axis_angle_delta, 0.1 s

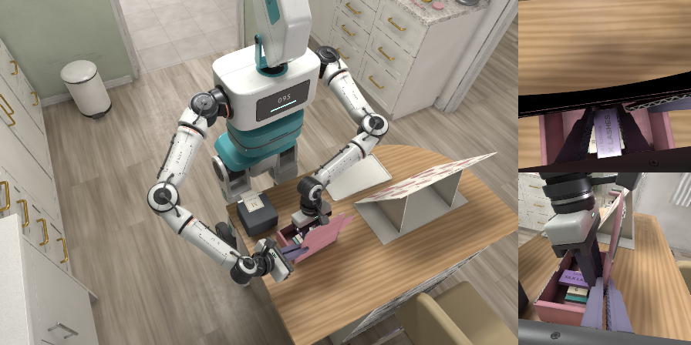R 507 -139 109, -3 87 -49, 100 3 1, 6. L 490 -74 46, 30 0 -96, 0 -100 0, 39. Base. Camera 834 -520 1183, -50 31 -81, 52 85 1

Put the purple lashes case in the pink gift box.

right position: 0.0 0.0 -0.1; rotation: -0.99 0.12 -0.12 0.2; gripper: 0.0
left position: 0.0 0.0 -0.2; rotation: -0.40 0.48 0.78 0.1; gripper: 5.3
